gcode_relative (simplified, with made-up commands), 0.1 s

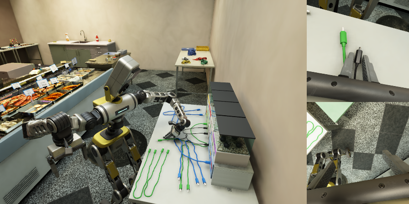R 350 -460 362, 0 0 -100, 0 -100 0, 110. L 266 289 16, -59 -34 -73, -49 87 0, 20. Base. Camera 956 -627 911, -60 66 -45, 75 66 -2

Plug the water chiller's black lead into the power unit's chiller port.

T2 G91 G1 X0.0 Y-0.7 Z0.0 A-0.1 B-0.1 C-0.3 S20.3
